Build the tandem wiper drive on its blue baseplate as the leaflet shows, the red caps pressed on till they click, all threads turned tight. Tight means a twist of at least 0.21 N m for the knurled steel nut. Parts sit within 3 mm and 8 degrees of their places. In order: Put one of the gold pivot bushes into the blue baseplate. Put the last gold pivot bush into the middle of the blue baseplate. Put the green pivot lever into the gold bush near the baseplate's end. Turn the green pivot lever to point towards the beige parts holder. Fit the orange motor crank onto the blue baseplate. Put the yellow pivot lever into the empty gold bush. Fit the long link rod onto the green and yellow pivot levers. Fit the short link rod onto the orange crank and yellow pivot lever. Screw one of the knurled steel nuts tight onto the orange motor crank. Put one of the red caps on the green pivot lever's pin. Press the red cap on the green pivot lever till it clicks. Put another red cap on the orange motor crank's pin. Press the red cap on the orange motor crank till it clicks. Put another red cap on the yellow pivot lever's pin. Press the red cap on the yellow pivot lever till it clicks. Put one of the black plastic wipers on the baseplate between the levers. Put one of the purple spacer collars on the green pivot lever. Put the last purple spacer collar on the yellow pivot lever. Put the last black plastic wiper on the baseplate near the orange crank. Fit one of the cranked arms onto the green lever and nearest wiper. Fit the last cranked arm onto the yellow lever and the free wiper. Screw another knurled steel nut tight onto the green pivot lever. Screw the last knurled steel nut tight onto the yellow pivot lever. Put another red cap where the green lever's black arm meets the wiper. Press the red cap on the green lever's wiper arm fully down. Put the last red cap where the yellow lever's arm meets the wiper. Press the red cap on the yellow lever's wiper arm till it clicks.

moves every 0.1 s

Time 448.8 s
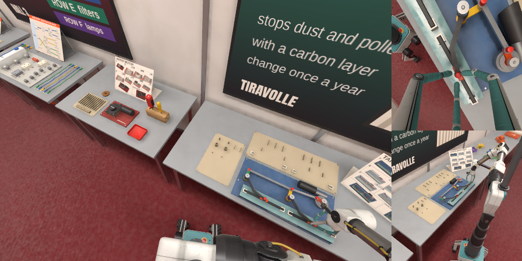C556 R668773277495600504600504507028t500480700i518510700m483510699e643631218

R490500489
R494505493
R496508496499500499500
R498509498
R498509498
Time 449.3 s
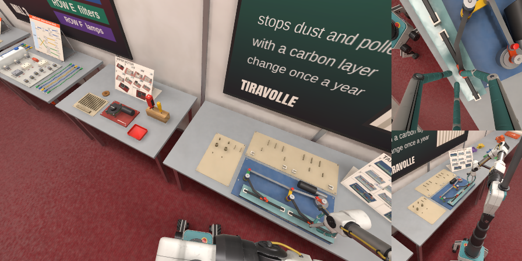C556 R667774274500600501600500507026t500480700i516509698m483510699e644629219

R498509498i502502502
R498507497i502502502
R497504497i503502503
R498498497i504502504
R498491497i504502504
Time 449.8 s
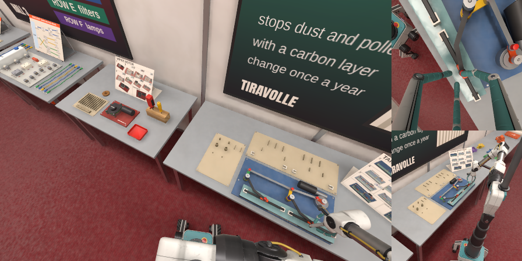C556 R667774274500600501600499507027t500480700i517510698m483510699e644629219

R498491498
hold
Ri498499499
hold
hold
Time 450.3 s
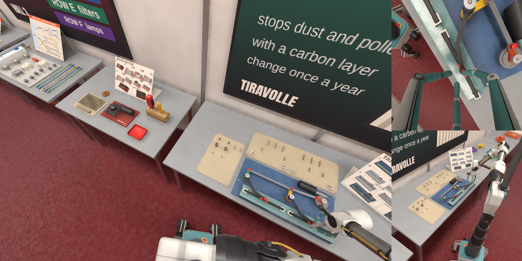C556 R666772273500600500600500507028t500480700i519510700m483510699e643628218

R498487499t500496500i503502499m496502500
R498475499t500490500i508505499m491505500
R499460500t500485499i512507499m487507500
R499451500t500488500i510506500
R498445500t500494500m494503500
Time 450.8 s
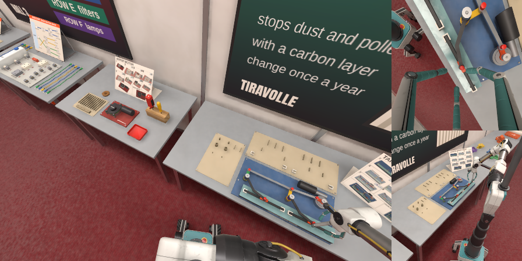C556 R666759274500600501600500507058t500464700i530517699m470517699e639621215

R498443499
R498443499
R499446499
R499456500
R498467500
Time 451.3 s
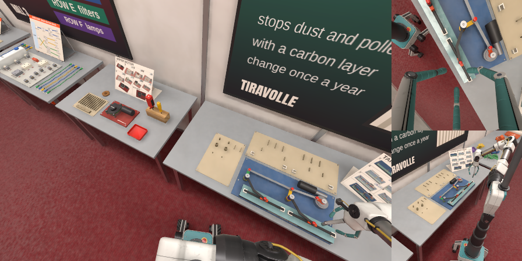C556 R666738274500600501600500507059t500464700i531518699m469518699e632609208

R498481500
R499490500
hold
hold
hold
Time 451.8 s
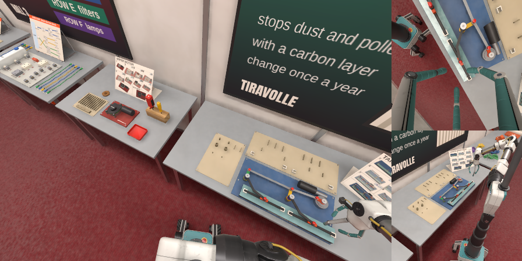C556 R666734274500600500600500507059t500464700i531518699m469518699e630607207

hold
hold
hold
hold
R499499500
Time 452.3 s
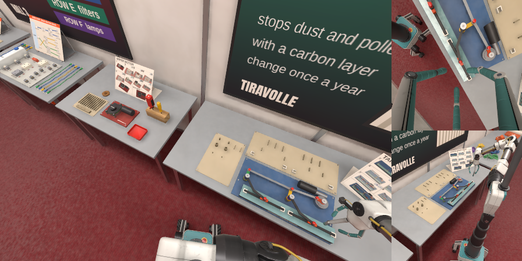C556 R666734274500600500600500507059t500464700i531518699m469518699e630607207

hold
hold
hold
hold
hold
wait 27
done
